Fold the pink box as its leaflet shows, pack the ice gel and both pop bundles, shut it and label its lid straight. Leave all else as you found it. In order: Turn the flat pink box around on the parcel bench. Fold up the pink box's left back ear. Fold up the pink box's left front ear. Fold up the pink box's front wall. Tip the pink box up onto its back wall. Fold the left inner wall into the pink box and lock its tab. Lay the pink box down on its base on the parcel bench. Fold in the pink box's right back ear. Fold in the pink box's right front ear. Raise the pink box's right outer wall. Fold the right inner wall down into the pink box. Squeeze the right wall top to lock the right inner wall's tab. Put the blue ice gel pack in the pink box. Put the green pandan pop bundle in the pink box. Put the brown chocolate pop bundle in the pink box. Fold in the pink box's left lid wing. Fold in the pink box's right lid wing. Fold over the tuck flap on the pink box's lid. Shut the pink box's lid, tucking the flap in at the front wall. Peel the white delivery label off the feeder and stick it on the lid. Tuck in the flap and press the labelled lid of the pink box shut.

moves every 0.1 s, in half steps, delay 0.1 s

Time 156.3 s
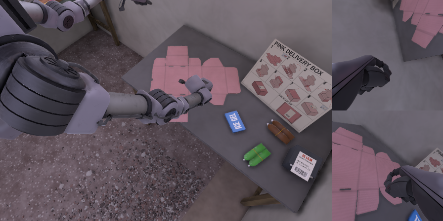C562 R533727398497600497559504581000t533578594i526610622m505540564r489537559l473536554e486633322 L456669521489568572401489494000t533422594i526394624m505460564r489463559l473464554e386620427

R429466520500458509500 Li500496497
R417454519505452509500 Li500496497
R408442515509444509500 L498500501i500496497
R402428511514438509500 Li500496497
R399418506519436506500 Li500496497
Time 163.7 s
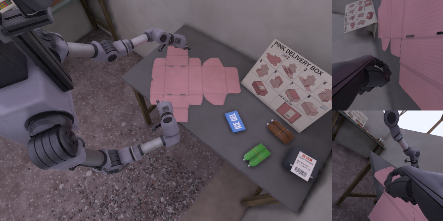C562 R482743378499594534475467591000t533578594i526610622m505540564r489537559l473536554e425712300 L514734499519568571407489536000t533422594i526394624m505460564r489463559l473464554e412686441

hold
R506522499 L502518495490492494500
R511542499 L502536490478484489500
R512554498500502500500 L502546487472480485500
R512550501 L504546486472480485500
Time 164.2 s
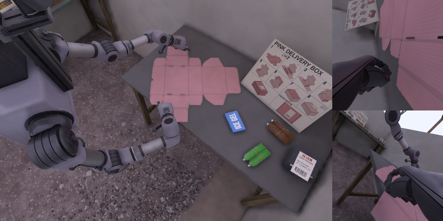C562 R483750378499594533476467591000t533578594i526610622m505540564r489537559l473536554e426711300 L515741497518576563404499528000t533422594i526394624m505460564r489463559l473464554e414685441

R507542501 L505544488475480486500
R504534500 L503544489476480488500
R500520500 L501540493484488491500
L500532496494496497500
Ri500496501 L498522501
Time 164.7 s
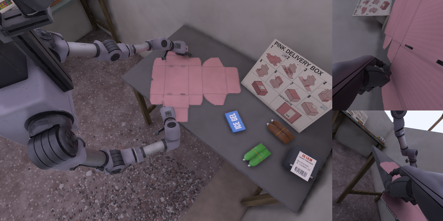C562 R485756378499594535476466591000t533579594i527614620m505540564r489537559l473536554e428711300 L516751494518584551402512514000t533422594i526393624m505460564r489463559l473464554e419682439

Ri500495501 Li500497497
R497508499t500499501 Li500497497
Li500498497
L497510495
R502504504t500499502 L494504489i500501499
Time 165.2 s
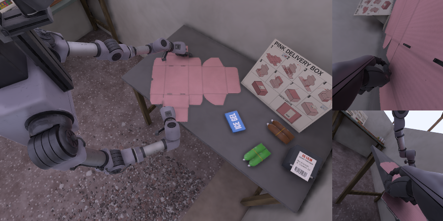C562 R485756378499594535476466591000t533579594i527613619m505540564r489537559l473536554e428711300 L515751494519584551402513514000t533422594i527388620m505460564r489463559l473464554e420682439

R505502509 L488500486502500504500i500504501
R507502512 L482498487i499505501
R508502507i499495502 L479498491i499506502
R519502490495502498500i499495503 L462502500500504504500
R532502471t499499500i499494503 L442506506498508505500i500503501
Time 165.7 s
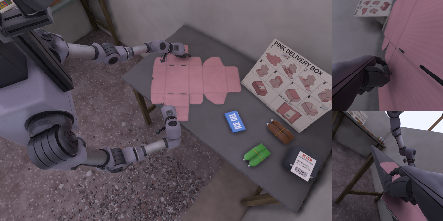C562 R486756380498594535476466591000t533578595i527613620m505540564r489537559l473536554e430711301 L512751492518584552402512514000t533422594i526390620m505460564r489463559l473464554e410689438

R537502462496502497500 L428506504497510506500i500503502
R537502462495502496500i499492503 L424506502498510505500
R537502467t500501500 L423506500499510507500i499505502
R539504470494504497500i499492503 L426504496499510507500i500503502
R540504472i499492503 L424504493500510509500
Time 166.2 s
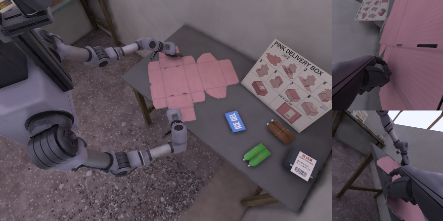C562 R496756371501594533476468592000t532578595i527611621m505540564r489537559l473536554e437709295 L495750494519585550403509521000t533422594i527389620m505460564r489463559l473464554e391696441

R537504476495504498500 L425506488500510509500i500503502
R537504480495506498500 L426506485499510507500i500503502
R536504483494506497500 L427506482499508507500
R535504486494506497500 L424506481500508509500i499505502
R535504488495506496500i499493502 L427504478498510510500
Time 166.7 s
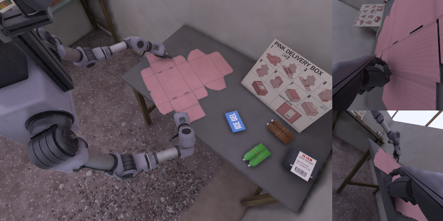C562 R506755366503595531479470593000t532578595i526611621m505540564r489537559l473536554e444707293 L477750491519585549404505527000t533422594i527387620m505460564r489463559l473464554e372697444

R536504490495506496500i499493502 L429504477498510510500i499507503
R535506493495506498500 L429506472498510510500
R532504497495506498500 L430506471499510512500
R531504499495508496500 L430506467498510513500i500504502
R529506503495508496500 L431506464498512513500
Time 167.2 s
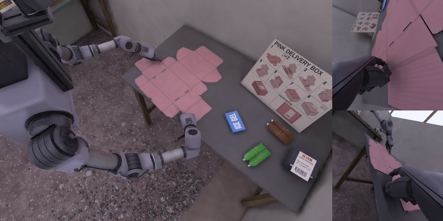C562 R515755365505595530483472594000t532578595i526610621m505540564r489537559l473536554e450705294 L460749486518587547406501534000t533422594i527388621m505460564r489463559l473464554e354693447

R527506504496508497500 L432504461497512515500i500504501
R527506508496508497500 L434504460497514515500i499505501
R525502509495508496500 L439500462497514515500
R517476502i500495501 L459478479i499505501
R508448494i500496501 L480450497i499506501
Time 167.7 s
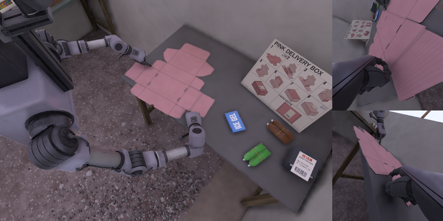C562 R522754367509595529487473595000t532578595i526608622m505540564r489537559l473536554e454703296 L444748477514589542410494543000t533422594i526390621m505460564r489463559l473464554e341683452

R505430488i500501500 L496430509i500501500
R503432489i501505499 L499430512i500497499
R501458493 L498456508
R501486497i500503499 Li500497499
hold
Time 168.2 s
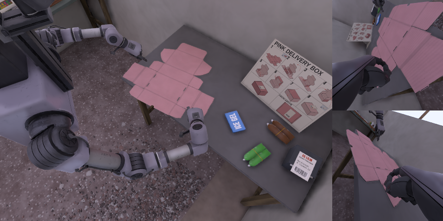C562 R523740364510596527488474596000t532578595i526609622m505540564r489537559l473536554e454703293 L442734479513590543410492544000t533422594i526391621m505460564r489463559l473464554e339672460

hold
B500499501
B499497506
B497493516
B496487528
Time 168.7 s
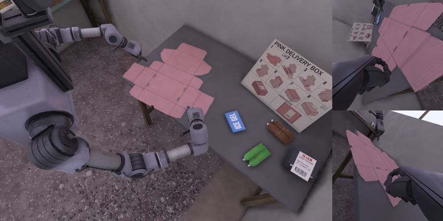C562 R523740365510596527487474596000t532578595i526610622m505540564r489537559l473536554e455703293 L441734479512590543410492543000t533422594i526390621m505460564r489463559l473464554e337672458

B494481539
B493475551
B491470560
B490467567
B490464573
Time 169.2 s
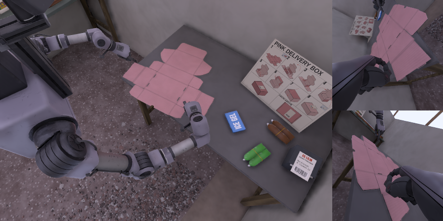C562 R517740377504596529469474591000t532578595i526610622m505540564r489537559l473536554e465703294 L415734473504590544403492525000t533422594i526390621m505460564r489463559l473464554e317672434

B490462579
B490461580
B489460580
B489460580
B489462578
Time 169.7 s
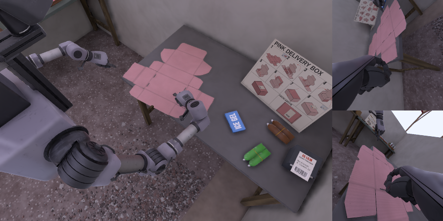C562 R505740394496596529443474578000t532578595i526610622m505540564r489537559l473536554e479703298 L379734455491590543400492496000t533422594i526390621m505460564r489463559l473464554e297672390

B490465573
R499498503500500500500 L500498504501500502500 B491467568
L501500502 B492471560
B493476549
B494481539
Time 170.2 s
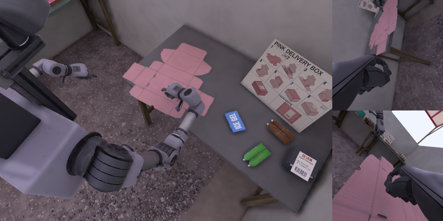C562 R493740403490596526428475565000t532578595i526610622m505540564r489537559l473536554e489703305 L357734436482590541404492474000t533422594i526390621m505460564r489463559l473464554e291672352

B496487528
B498492517
hold
hold
hold
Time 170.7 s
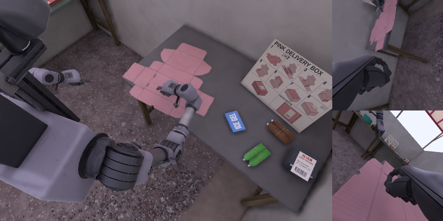C562 R488740406488596526423475559000t532578595i526610622m505540564r489537559l473536554e491703307 L351734429479589539406492467000t533422594i526390621m505460564r489463559l473464554e291672343

hold
hold
hold
R531506472502514504500 L534504525506500490500
R559512444501528506500 L567508550513500482500
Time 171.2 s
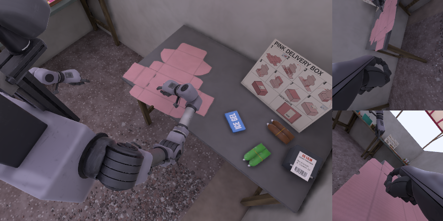C562 R490740404488596527426473561000t532578595i526610622m505540564r489537559l473536554e492703304 L352734432480589540406494467000t533422594i526390621m505460564r489463559l473464554e293675343

R579516422501534506500 L592514558516500478500
R577512423501534506500 L591512556515502481500
R568512428501534506500 L585510561515502485500
R569512425500532504500 L586510561514504488500
R570508422499532503500 L591510556513504491500
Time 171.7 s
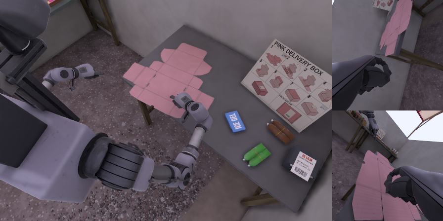C562 R511744382492595531451470582000t532578595i526610622m505540564r489537559l473536554e501704278 L379737448497585552406515470000t533422594i526390621m505460564r489463559l473464554e318696347

R570506422497530504500 L593508555512506493500
R567506421496530502500 L593508555512508496500
R561504427496528502500 L592508553512508501500
R539502454498516501500 L593508551511508503500
R514502484 L594506550510510506500
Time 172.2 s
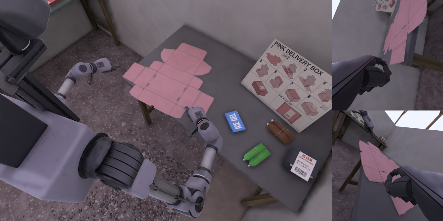C562 R525745365497595530470471591000t532578595i526610622m505540564r489537559l473536554e510696256 L404740461502580560404518478000t533422594i526390621m505460564r489463559l473464554e344702357

L595502551509512509500
L596500549510514510500
L597500541512516514500
L598498536511518517500
L602494534513520520500
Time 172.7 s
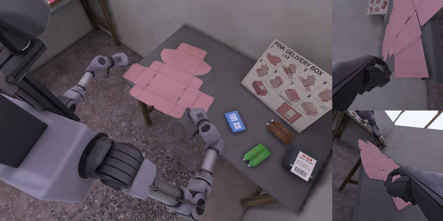C562 R524745365497595530470471591000t532578595i526610622m505540564r489537559l473536554e510696256 L429739473502574567400508494000t533422594i526390621m505460564r489463559l473464554e367696370

L593492530514520522500
L559496516508514516500
L521498505
hold
hold
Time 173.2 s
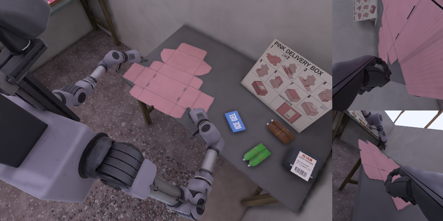C562 R524745365497595530470471591000t532578595i526610622m505540564r489537559l473536554e510696256 L440738476501570571400499502000t533422594i526390621m505460564r489463559l473464554e378689376

R502518499 L498518501
R502538499 L498536501
R498548501 L499546498
R497544504 L501542497
R497532515 L505530484
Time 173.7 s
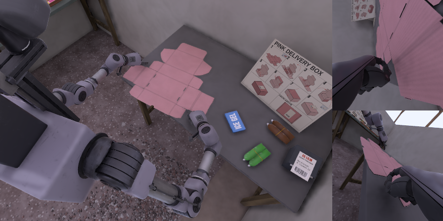C562 R524753366497595530470471591000t532578595i526610622m505540564r489537559l473536554e506699259 L440746476501570571400499502000t533422594i526390621m505460564r489463559l473464554e380686378

R497518529499502498500 L503516471500502500500
R509506534499504498500 L479510461499510498500
R526506532499508498500 L452508460496520497500
R533504532499510498500 L439508453497528499500
R532504535498510496500 L441508448498530501500i500499500
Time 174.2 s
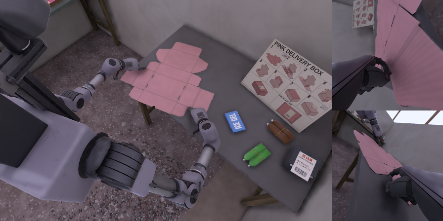C562 R528755374498595531474470592000t532578595i526611621m505540564r489537559l473536554e505701268 L433748467510571570401501514000t533422594i526392621m505460564r489463559l473464554e371695369

R530504539498510496500 L445508443501530502500i500498500
R528506544500510496500 L448506440502530504500
R520506546501508497500 L453506437504530503500
R516506548498508496500 L457506432504530503500i500497499
R511504551498508496500i500499500 L465506430505530502500
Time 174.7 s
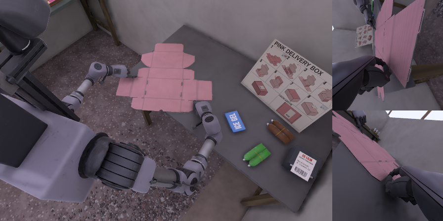C562 R536755386503595532481469593000t532578595i526611621m505540564r489537559l473536554e505702280 L420748451529568567408500540000t533422594i526392622m505460564r489463559l473464554e357703360

R508504553 L469508428505530502500i500496498
R503506553499504498500 L475520427507530501500i501495498
R500506552499504498500 L481530431507528501500
R496506552498504496500 L486530426507528501500i501494498
R489506551 L489530415507530501500
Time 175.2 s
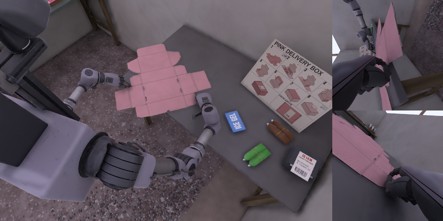C562 R537755401505594533484468594000t532578595i526609621m505540564r489537559l473536554e504701294 L415751433547563561421500561000t533422594i526392622m505460564r489463559l473464554e348706349

R483506550496502497500 L494518417508528498500i501493497
R480504556i500499501 L504506426509528495500
R476504558498500496500 L509502432508524494500
R470504554i500499501 L513502430507522492500
R467504549497498495500 L515504431504520491500
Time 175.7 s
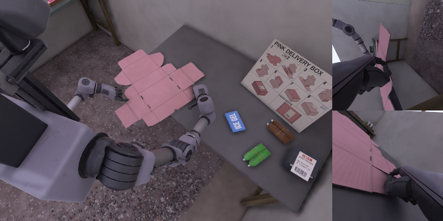C562 R533755414507594532485469594000t532578595i526611621m505540564r489537559l473536554e501698308 L417752416562557554435500576000t533422594i527386620m505460564r489463559l473464554e344709339

R468504546 L517504434504518491500
R480504531 L511502460503512494500i500499500
L505502484
Li500501501
R499504498i500498501 Li500502501
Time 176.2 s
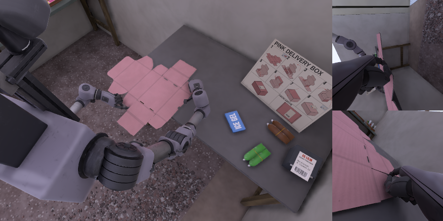C562 R529755420508594532483469594000t532578595i527611621m505540564r489537559l473536554e499696314 L419752407569553549442501581000t533422594i527385620m505460564r489463559l473464554e344710334

R499500498497500499500 L497500499502500499500i500503501
R499480498 L486502496513498495500i500504502
R495462498499498498500 L475502491525496491500
R470468491502488492500 L472500485531496490500i500504502
R444488484507478487500i500501499 L475496486536496490500
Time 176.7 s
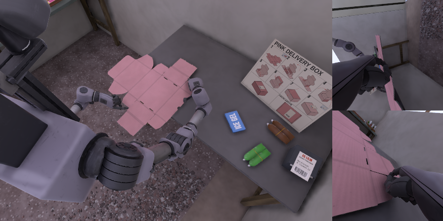C562 R525749419510594533477470593000t532578595i526609622m505540564r489537559l473536554e499697311 L415751405571539558440491579000t533422594i526390622m505460564r489463559l473464554e340710328

R426502480508472485500 L482494496536496490500i500501500
R424504477509472484500 L489494506533496489500i500499499
R425502474511472483500 L504498516533496489500
R426500471512472484500 L513502520535496488500
R422500464512472484500 L517504523535498488500
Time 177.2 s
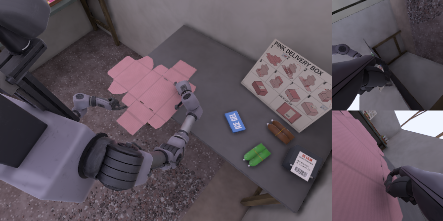C562 R507750414514589543453468582000t532578595i526610621m505540564r489537559l473536554e489705301 L414750408572515568436476573000t533422594i526390621m505460564r489463559l473464554e340710323

R420500461512472484500 L515504524533496489500
R421498458515472485500 L508504516520498494500
R426500458513474486500
R453518471509484491500
R481534490 L500496500
